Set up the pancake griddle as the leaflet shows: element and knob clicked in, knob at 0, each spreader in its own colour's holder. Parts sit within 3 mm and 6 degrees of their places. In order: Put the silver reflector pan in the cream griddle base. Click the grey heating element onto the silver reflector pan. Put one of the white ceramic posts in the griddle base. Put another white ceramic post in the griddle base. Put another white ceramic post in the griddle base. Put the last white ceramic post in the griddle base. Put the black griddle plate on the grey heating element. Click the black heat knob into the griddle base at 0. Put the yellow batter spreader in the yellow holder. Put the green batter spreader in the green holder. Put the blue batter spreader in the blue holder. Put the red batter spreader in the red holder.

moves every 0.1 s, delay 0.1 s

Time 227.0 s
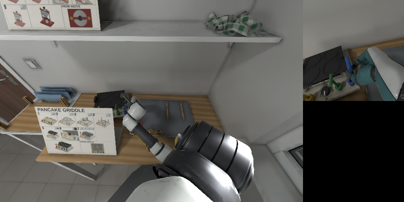C546 R454639378431567529540501592000t515537624i516556625m506545564r490543556l478542551e528634282 E451546

R488521504500499500500i502488496
R498518499
Rt501508498i501491497
Rt501505499i501494498l500499501
R500499499m500500501r500500501
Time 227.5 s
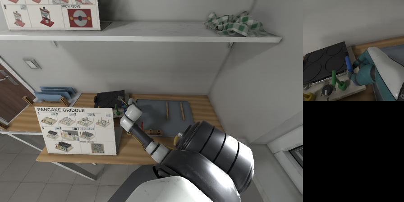C546 R450647380431567527538501593000t515537624i516556626m506545563r490543556l478542551e522634283 E451546

Rt501506498m500500502r500500502l501499502
hold
hold
R501499499
R502498499
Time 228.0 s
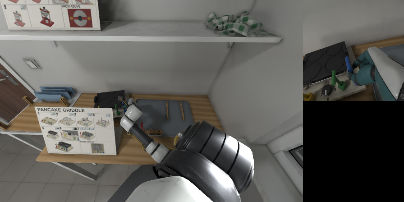C546 R450647380431567527538501593000t515536624i517556626m506545565r490543558l479541553e523634283 E451546

hold
R500498499
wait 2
R499500499
R499502498
R499504498
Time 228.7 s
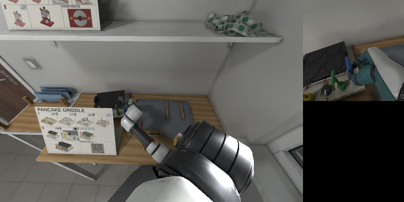C546 R450647380431567527538501593000t515536624i517556626m506545565r490543558l479541553e523634283 E451546

R499504498
R500504499
R500504499
R500505499
R499504499
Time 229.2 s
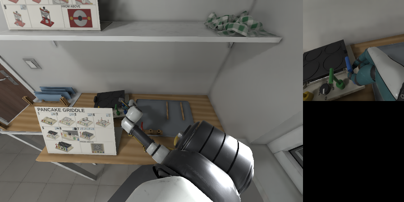C546 R450650380431567527538501593000t515536624i517556626m506545565r490543558l479541553e523634282 E451546

R499504499
R500504499
R500505499
R500505499
R499505499
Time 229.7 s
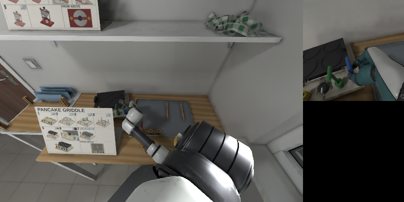C546 R450653380431567528538501593000t515536624i517556626m506545565r490543558l479541553e524634282 E451546

R499504499
R500504499
R500504499
R500504499
hold
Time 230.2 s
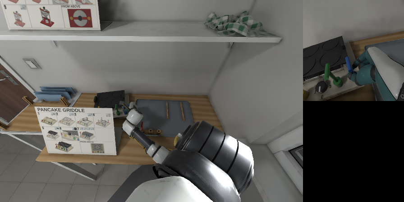C546 R450656380431567528538501593000t515536624i517556626m506545565r490543558l479541553e524634281 E451546

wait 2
Rt501503499i500497499
Rt500499500i500499500
Rt500498500i500502500
Rt500496500i500504500
Rt500490500i499511500m500500502r500500502l500500502
Rt500492500i499510500m500501503r500500503l500498503
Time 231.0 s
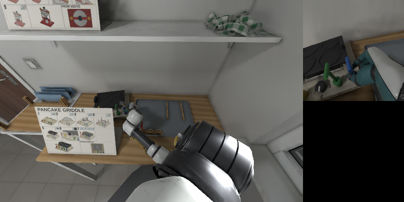C546 R450656380431567527538501593003t516534624i517558626m506545565r490543558l479541553e524634281 E451546

Rm500499506r500498505l501498503
Rr500498504l501498503
Ri499500500m500500502r500498503
Rm500500502r500500502l500500502
R503495498m500500502r500500502
